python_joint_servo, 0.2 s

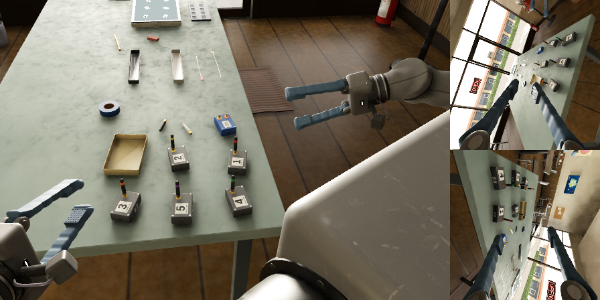R joints -23 67 12 122 -75 39 8, 473 -283 182, 58 73 -35, -3 45 89, 102. L joints -22 49 19 137 104 -49 85, 436 228 236, 64 -73 -24, -34 0 -94, 30. Camera 3 275 677, 60 -45 -66, -59 -81 3
right.servo_j([-0.406, 1.170, 0.206, 2.134, -1.308, 0.673, 0.139])
right.gripper.move(0.102)
left.servo_j([-0.382, 0.848, 0.339, 2.398, 1.822, -0.851, 1.479])
left.gripper.move(0.030)

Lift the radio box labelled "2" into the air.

right.servo_j([-0.187, 1.262, -0.047, 2.113, -1.340, 0.610, 0.416])
left.servo_j([-0.308, 0.864, 0.294, 2.402, 1.753, -0.895, 1.376])
